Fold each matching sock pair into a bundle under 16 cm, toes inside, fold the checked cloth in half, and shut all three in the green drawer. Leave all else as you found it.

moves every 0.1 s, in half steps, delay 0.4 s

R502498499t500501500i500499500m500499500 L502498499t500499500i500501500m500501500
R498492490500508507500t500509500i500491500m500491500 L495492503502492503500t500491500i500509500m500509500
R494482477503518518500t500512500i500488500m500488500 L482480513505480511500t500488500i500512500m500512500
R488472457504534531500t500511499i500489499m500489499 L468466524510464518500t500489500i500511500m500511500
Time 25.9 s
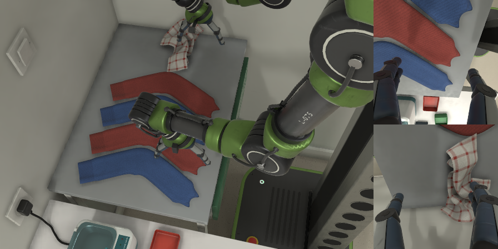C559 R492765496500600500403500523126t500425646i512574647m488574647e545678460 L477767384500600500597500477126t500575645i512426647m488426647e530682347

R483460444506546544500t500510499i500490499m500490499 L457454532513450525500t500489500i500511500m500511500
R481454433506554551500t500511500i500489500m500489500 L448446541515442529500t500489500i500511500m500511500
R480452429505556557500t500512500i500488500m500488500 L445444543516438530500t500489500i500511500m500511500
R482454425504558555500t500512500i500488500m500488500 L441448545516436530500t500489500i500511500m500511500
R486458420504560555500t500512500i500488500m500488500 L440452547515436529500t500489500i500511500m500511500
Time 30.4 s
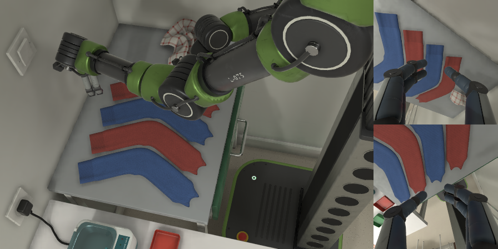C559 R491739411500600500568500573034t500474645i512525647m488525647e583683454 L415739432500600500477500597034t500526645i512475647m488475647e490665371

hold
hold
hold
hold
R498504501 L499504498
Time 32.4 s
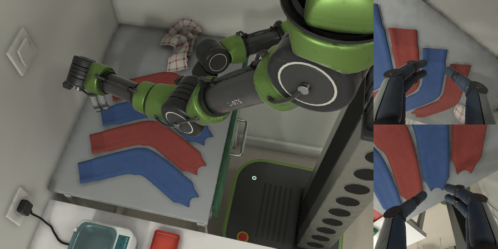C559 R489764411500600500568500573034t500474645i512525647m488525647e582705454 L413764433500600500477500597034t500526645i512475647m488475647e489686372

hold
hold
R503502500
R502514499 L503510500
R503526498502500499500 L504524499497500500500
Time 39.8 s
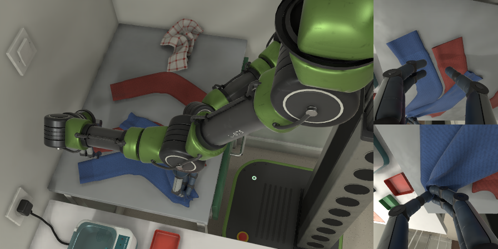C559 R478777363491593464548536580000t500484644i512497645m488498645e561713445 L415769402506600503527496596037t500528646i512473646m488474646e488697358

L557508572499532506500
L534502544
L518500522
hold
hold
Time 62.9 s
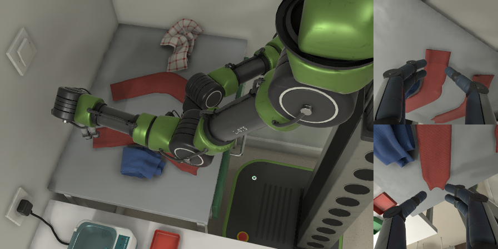C559 R484763385500600500565500576035t500474645i512526647m488525646e566714448 L409763410500600500484500599035t500527645i512475646m488475646e491699360

R503520500
hold
hold
hold
R501510502 L503510500
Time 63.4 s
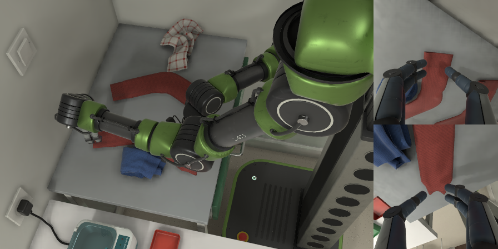C559 R484770385500600500565500576035t500474645i512526647m488525646e566722448 L408771410500600500483500599035t500527645i512475646m488475646e491707360

R501522502502500499500 L507522503498500501500
R501536504 L509536506497502500500
R501544504503498498500 L510542507496504501500
R501542504 L509540506
R501534502502498499500 L509532506
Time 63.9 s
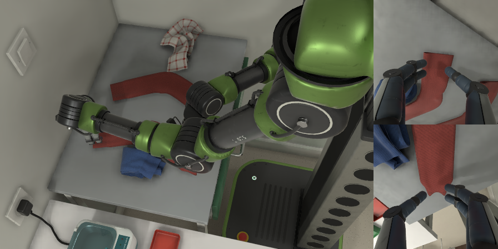C559 R484772385500600500565500576035t500474645i512526647m488525646e566722448 L409772410500600500484500599035t500527645i512475646m488475646e491707361

R501520502 L507520503
hold
Ri500499500
hold
hold
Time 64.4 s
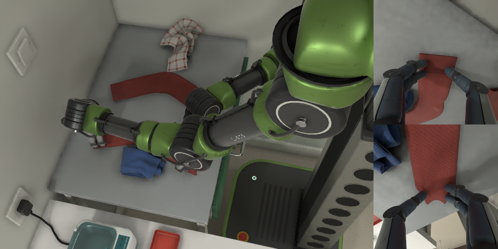C559 R483780386501600502565498576034t500474645i512526647m488525646e565722447 L410780412500600498485502599034t500526645i512474646m488475646e491706362

Rt500500501 L504506499t500502501
hold
Rt500501501i500497500m500498501 Lt500500501i500502500m500502500
R504508502t500504500i500495500m500496500 L504508499t500497501i500505500m500504500
Rt500505500i500495500m500495500 Lt500496500m500504500
Ri500495500m500495500 Lt500496500i500504500m500504500
Rt500504500i500495500m500495500 Lt500496500i500504500m500504500
Rt500504500i500495500m500495500 Lt500496500i500504500m500504500
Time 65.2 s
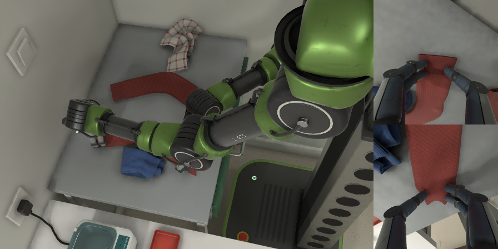C559 R483780386501600501564498576032t500475645i512524647m488524647e565722447 L410780412500600498485502599032t500525645i512476646m488476646e491706362

Rt500504500i500495500m500495500 Li500504500m500504500
Ri500496500m500496500 Lt500497501i500504501m500504501
Rt500503500i500496500m500496500 L503506498t500497501i500504501m500504501
Rt500503501i500496501m500496501 Lt500497501i500504500m500504500
R501508502t500503501i500496501m500496501 L503508498t500496500i500506500m500505500
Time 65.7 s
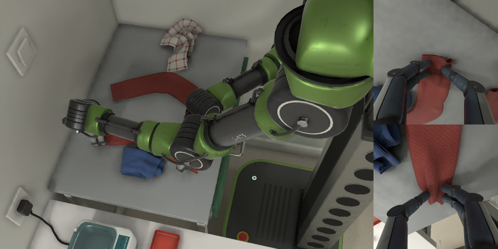C559 R484780386501600501565498576018t500482645i512517646m488517646e565722447 L410780412500600498485501599020t500519645i512482646m488482646e490706362

Rt500503501i500496501m500496501 Lt500496500i500505500m500505500
R501508502t500504500i500495500m500495500 Lt500496500i500505500m500505500
Rt500504500i500495500m500495500 Lt500497501i500505500m500505500
Rt500504500i500495500m500495500 Lt500497501i500505500m500505500
Rt500504500i500496500m500495500 Lt500496500i500505500m500505500
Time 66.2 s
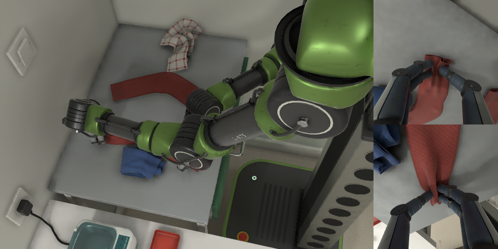C559 R484780386501600502565498576007t500487645i512511647m488511647e565722447 L410780412500600498485502599009t500514645i512489647m488487646e490706362

Rt500499500i500495500m500495500 Lt500501500i500506500m500505500
Ri500495500m500499500 Li500506500m500506500
R504508502t500508497i500495497m500494497 L504508499t500497499i500503499m500503499
R504490509500498500500t500516493i500490494m500489494 L505490506500498500500t500487495i500508495m500508496
R507462520497498500500t500523488i500485491m500483491 L506464515504496502500t500480491i500514492m500513493
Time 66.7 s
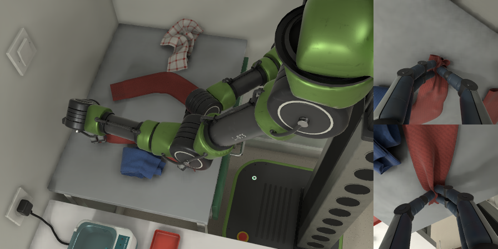C559 R483780386501600502564498576000t500489646i512504647m488505647e565722447 L410779412500600498485502599001t500512646i512494648m488493647e490706362

R511426536494496502500t500521489i500485492m500484492 L510428527508490504500t500477488i500517491m500516491
R518398549490496503500 L514398539511486505500t500479489
R521390564492500503500 L520388555512486503500
R521392574494506502500 L522390571510488500500m500514493
R521402584497512502500 L524400584507492500500
R521412594500516503500 L524410594503492498500
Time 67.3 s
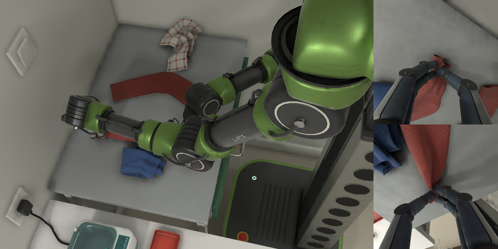C559 R484772390501600499563500577000t500491645i512503646m488504646e569722450 L410773415498600501482499598000t500509645i512496647m488496646e494708362

R523428604501516502500 L529426602503494498500
R528442613502512499500 L531442611
R532464620503506498500 L532464615501496502500
R534482626505502496500 L531480618
R535496627505498494500 L528492618
